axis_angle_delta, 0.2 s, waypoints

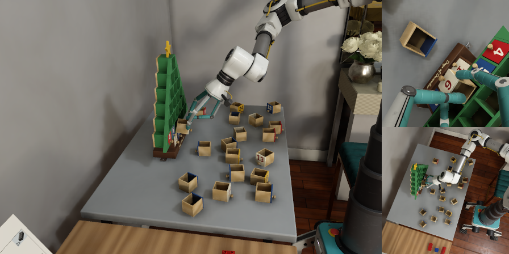R 661 -79 100, 57 4 -82, 82 6 57, 44, tips 0 30 179, 25 12 202, -25 12 202. Camera 515 976 653, 12 -88 -47, -99 -12 -5

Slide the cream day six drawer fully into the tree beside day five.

position: 0.7 0.1 0.2; rotation: 0.04 0.73 -0.69 2.9; gripper: 2.9; thumb: 0.0 0.0 0.0; index: -0.8 -0.2 -0.2; middle: 0.8 -0.2 -0.1
